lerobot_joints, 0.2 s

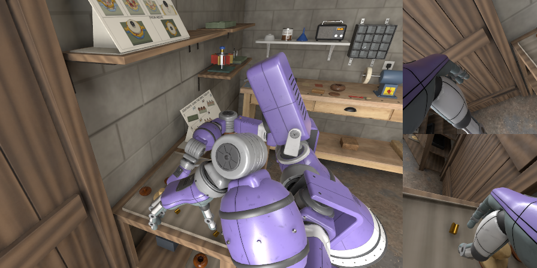R joints 119 34 -90 109 71 -56 29, 510 17 911, 0 0 -100, 62 78 0, 18, tips 15 24 124, 15 70 125, 6 43 74, -10 41 66. L joints 142 79 -51 114 97 -112 35, 370 350 1202, 0 0 -100, -100 0 0, 96, tips 15 12 123, 21 -106 124, 4 -106 125, -13 -107 122. Torso joints 359. Base. Camera 259 653 1592, 20 -85 -49, -98 -22 -2
{"right_j1.pos": 118.9, "right_j2.pos": 34.1, "right_j3.pos": -89.9, "right_j4.pos": 109.0, "right_j5.pos": 70.7, "right_j6.pos": -56.2, "right_j7.pos": 28.7, "right_grip.pos": 19, "right_thumb_x.pos": 14.8, "right_thumb_y.pos": 23.8, "right_thumb_z.pos": 123.8, "right_index_x.pos": 15.4, "right_index_y.pos": 70.3, "right_index_z.pos": 125.2, "right_middle_x.pos": 6.2, "right_middle_y.pos": 43.2, "right_middle_z.pos": 74.0, "right_ring_x.pos": -9.9, "right_ring_y.pos": 40.7, "right_ring_z.pos": 65.5, "left_j1.pos": 142.1, "left_j2.pos": 79.3, "left_j3.pos": -50.9, "left_j4.pos": 114.3, "left_j5.pos": 97.1, "left_j6.pos": -112.3, "left_j7.pos": 35.3, "left_grip.pos": 100, "left_thumb_x.pos": 15.0, "left_thumb_y.pos": 12.0, "left_thumb_z.pos": 123.1, "left_index_x.pos": 21.1, "left_index_y.pos": -105.7, "left_index_z.pos": 124.2, "left_middle_x.pos": 4.0, "left_middle_y.pos": -106.2, "left_middle_z.pos": 125.3, "left_ring_x.pos": -12.5, "left_ring_y.pos": -106.9, "left_ring_z.pos": 121.5, "t1.pos": 359.3, "forward.pos": 0.0, "left.pos": 0.0, "turn_left.pos": 0.0}

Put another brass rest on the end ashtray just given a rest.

{"right_j1.pos": 118.6, "right_j2.pos": 30.1, "right_j3.pos": -90.1, "right_j4.pos": 104.1, "right_j5.pos": 74.6, "right_j6.pos": -54.2, "right_j7.pos": 21.2, "right_grip.pos": 19, "right_thumb_x.pos": 14.9, "right_thumb_y.pos": 23.6, "right_thumb_z.pos": 123.9, "right_index_x.pos": 15.3, "right_index_y.pos": 70.4, "right_index_z.pos": 125.2, "right_middle_x.pos": 6.1, "right_middle_y.pos": 43.1, "right_middle_z.pos": 73.7, "right_ring_x.pos": -9.9, "right_ring_y.pos": 40.7, "right_ring_z.pos": 65.6, "left_j1.pos": 142.2, "left_j2.pos": 79.3, "left_j3.pos": -50.9, "left_j4.pos": 114.3, "left_j5.pos": 97.1, "left_j6.pos": -112.4, "left_j7.pos": 35.3, "left_grip.pos": 100, "left_thumb_x.pos": 15.0, "left_thumb_y.pos": 12.0, "left_thumb_z.pos": 123.1, "left_index_x.pos": 21.1, "left_index_y.pos": -105.7, "left_index_z.pos": 124.2, "left_middle_x.pos": 4.0, "left_middle_y.pos": -106.2, "left_middle_z.pos": 125.3, "left_ring_x.pos": -12.5, "left_ring_y.pos": -106.9, "left_ring_z.pos": 121.5, "t1.pos": 358.7, "forward.pos": -0.1, "left.pos": 0.0, "turn_left.pos": 0.0}
